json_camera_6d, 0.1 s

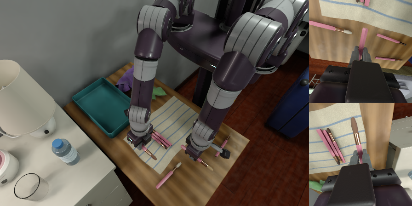R -58 175 780, -4 64 77, -68 55 -49, 15. L 159 207 736, 2 60 80, 68 -60 43, 14. Base. Camera 790, -2 -60 -80
{"right": {"position": [-0.058, 0.175, 0.780], "rotation": [0.732, 0.542, -0.413, -0.680, 0.546, -0.489], "gripper": 0.015}, "left": {"position": [0.159, 0.207, 0.736], "rotation": [-0.736, -0.534, 0.417, 0.677, -0.600, 0.426], "gripper": 0.014}, "base": [0.000, 0.000, 0.000]}

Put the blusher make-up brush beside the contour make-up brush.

{"right": {"position": [-0.027, 0.144, 0.799], "rotation": [0.732, 0.544, -0.409, -0.681, 0.572, -0.458], "gripper": 0.013}, "left": {"position": [0.159, 0.207, 0.736], "rotation": [-0.736, -0.533, 0.418, 0.677, -0.600, 0.426], "gripper": 0.012}, "base": [0.000, 0.000, 0.000]}
